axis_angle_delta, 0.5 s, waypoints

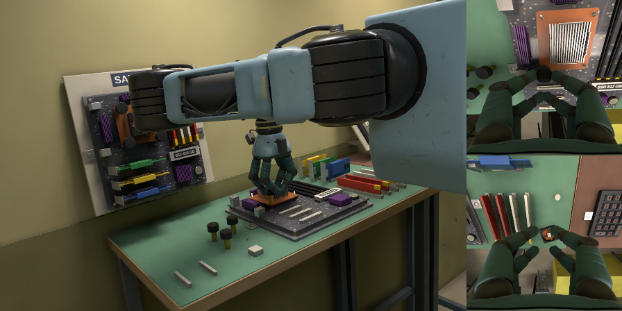R 385 -326 126, 0 0 -100, 0 -100 0, 16, tips 19 -16 131, 19 16 131, -19 16 131, -19 -17 131. L 419 64 73, 0 0 -100, -6 -100 0, 18, tips 19 16 130, 19 -17 131, -19 -5 126, -19 5 126. Base. Camera -227 592 350, 82 -54 -22, -57 -82 -11

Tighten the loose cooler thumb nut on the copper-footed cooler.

right position: 0.0 0.0 0.0; thumb: 0.0 0.0 0.0; index: 0.0 0.1 0.0; middle: 0.0 0.0 0.0; ring: 0.0 0.1 0.0
left position: 1.8 1.8 0.1; rotation: -0.01 0.00 -1.00 79.8; gripper: 0.3; thumb: 0.0 -2.3 -1.2; index: 0.0 3.7 -2.3; middle: 0.0 2.3 -1.6; ring: 0.0 -2.3 -1.6
base: 0.0 0.0 0.0
